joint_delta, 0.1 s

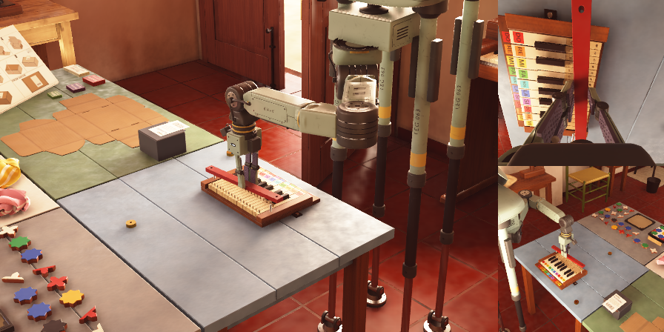R joints -41 93 91 137 88 87 -4, 520 -150 89, 0 1 -100, 100 -3 0, 23. Torso joints 613. Base. Camera 1759 1063 999, -64 -62 -45, -68 73 -3

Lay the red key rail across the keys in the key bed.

R526499504498503499537477 B500500500
